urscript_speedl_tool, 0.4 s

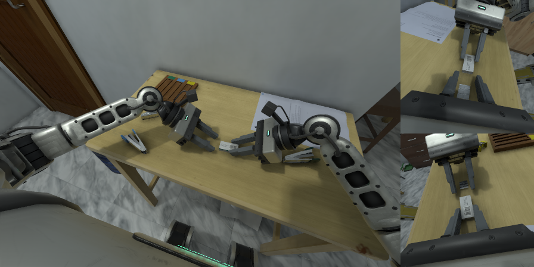R 102 403 261, -73 65 20, 27 0 96, 27. L 34 401 280, 79 57 -22, -27 0 -96, 38. Base. Head 18 52. Camera 421, 0 79 61, 100 0 0

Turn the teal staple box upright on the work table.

speedl(in_tool([0.045, -0.010, -0.066, 0.13, 0.21, 0.44]), a=5) # right
rq_move(195) # right
speedl(in_tool([0.060, 0.002, -0.059, 0.17, 0.13, 0.47]), a=5) # left
rq_move(167) # left
set_base([0.000, 0.000, 0.000])
set_head([0.00, 0.00])
